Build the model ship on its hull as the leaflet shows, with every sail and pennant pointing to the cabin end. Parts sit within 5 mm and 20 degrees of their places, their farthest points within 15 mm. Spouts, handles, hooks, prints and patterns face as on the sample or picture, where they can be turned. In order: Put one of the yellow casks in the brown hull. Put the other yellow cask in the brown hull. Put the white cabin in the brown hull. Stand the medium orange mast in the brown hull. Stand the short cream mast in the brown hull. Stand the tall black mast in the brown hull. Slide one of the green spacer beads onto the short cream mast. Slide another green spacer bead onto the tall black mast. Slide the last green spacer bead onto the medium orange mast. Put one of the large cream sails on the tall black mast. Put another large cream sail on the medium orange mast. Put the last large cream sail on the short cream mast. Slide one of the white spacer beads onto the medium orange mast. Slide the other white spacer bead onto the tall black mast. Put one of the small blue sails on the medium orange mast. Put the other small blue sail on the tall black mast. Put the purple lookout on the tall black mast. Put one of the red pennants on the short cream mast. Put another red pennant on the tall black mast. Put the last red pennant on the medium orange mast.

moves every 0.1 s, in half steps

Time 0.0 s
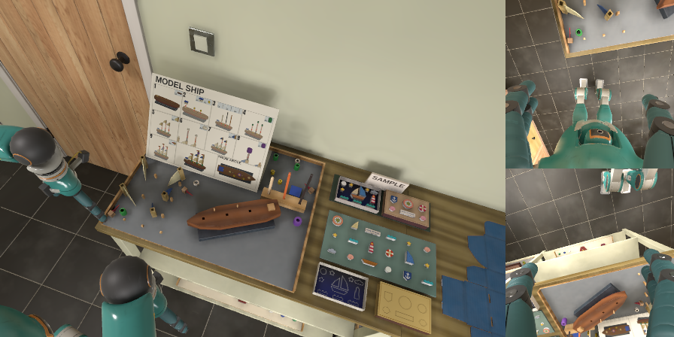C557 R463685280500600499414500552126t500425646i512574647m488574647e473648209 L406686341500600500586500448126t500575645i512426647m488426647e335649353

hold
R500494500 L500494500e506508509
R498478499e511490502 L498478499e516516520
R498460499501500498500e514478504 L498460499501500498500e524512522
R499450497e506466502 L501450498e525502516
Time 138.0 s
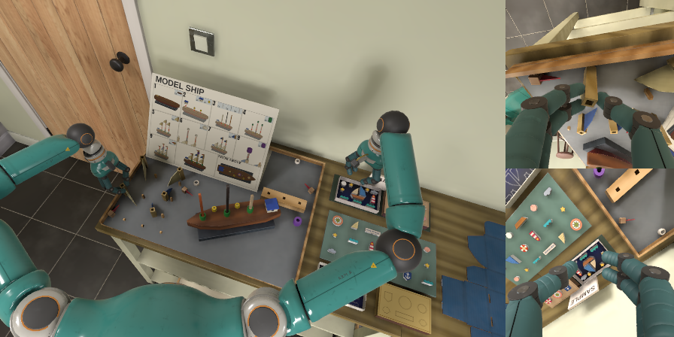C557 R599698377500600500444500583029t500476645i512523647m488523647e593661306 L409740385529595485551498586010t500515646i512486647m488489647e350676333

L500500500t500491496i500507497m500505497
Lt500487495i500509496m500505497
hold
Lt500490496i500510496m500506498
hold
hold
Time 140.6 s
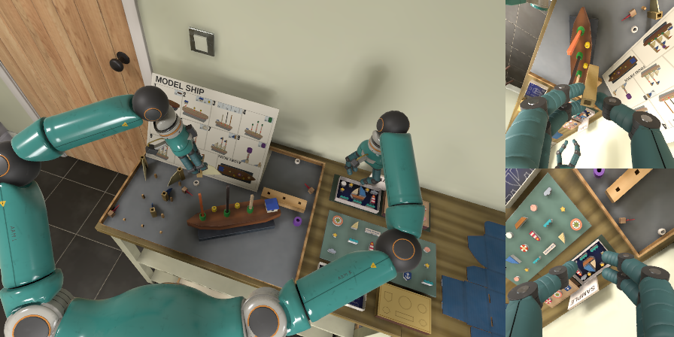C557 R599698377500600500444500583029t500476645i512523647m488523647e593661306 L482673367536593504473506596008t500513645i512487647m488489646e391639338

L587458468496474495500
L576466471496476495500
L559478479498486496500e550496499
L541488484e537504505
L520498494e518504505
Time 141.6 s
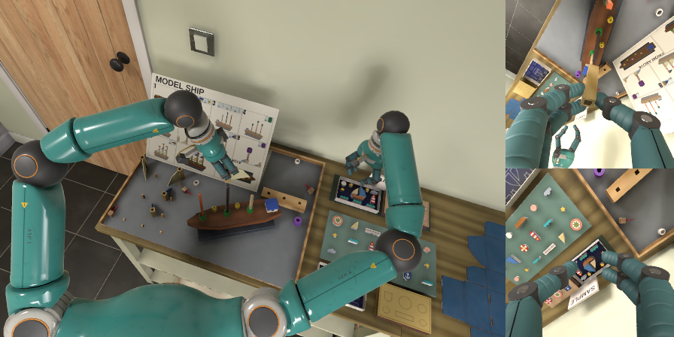C557 R599698377500600500444500583029t500476645i512523647m488523647e593661306 L499668360537593505465509593008t500513645i512487647m488489646e408634336

L501536503500514500500
L499538502
L500532500
L500524500
L500512500
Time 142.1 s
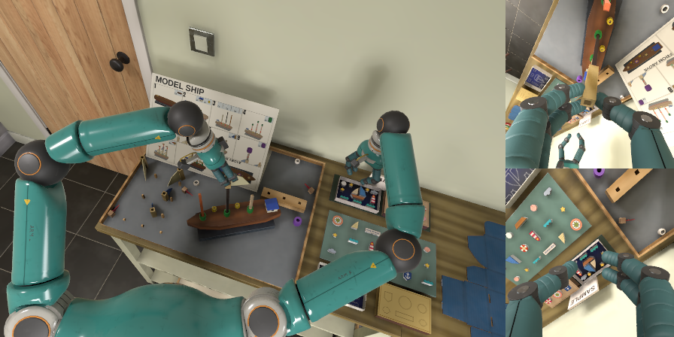C557 R599698377500600500444500583029t500476645i512523647m488523647e593661306 L499677360538593504469509595008t500513645i512487647m488489646e406638339

hold
Li500511495
hold
L500502500
L500512500500492500500
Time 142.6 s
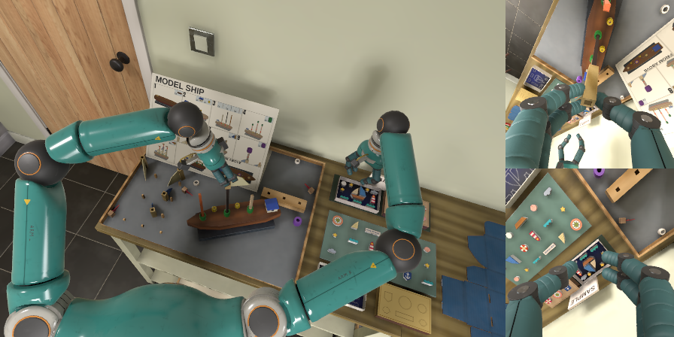C557 R599698377500600500444500583029t500476645i512523647m488523647e593661306 L499677360538593504469509595008t500513645i512487646m488489646e406638339

L498528499501484498500
L498546499501486498500
L498564499
L500576500
L500582500
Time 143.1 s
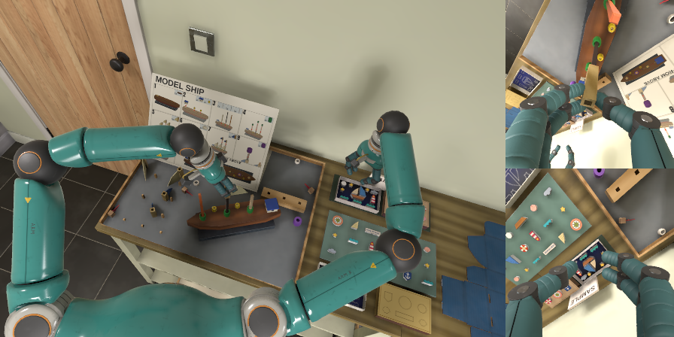C557 R599698377500600500444500583029t500476645i512523647m488523647e593661306 L499693360538592507461509592008t500513645i512487646m488489646e403641342

L500584500
L500584500
L500578500
L500570500
L500552500
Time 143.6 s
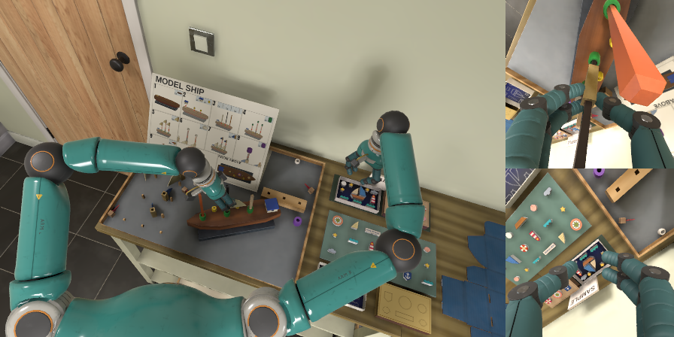C557 R599698377500600500444500583029t500476645i512523647m488523647e593661306 L499712360538592507461509592008t500513645i512487646m488489646e402649346

L500536500e502508504
L500516500
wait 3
Lt500495498i500506498m500503499
Lt500501500i500501500m500501500
Lt500501500i500499500m500498500
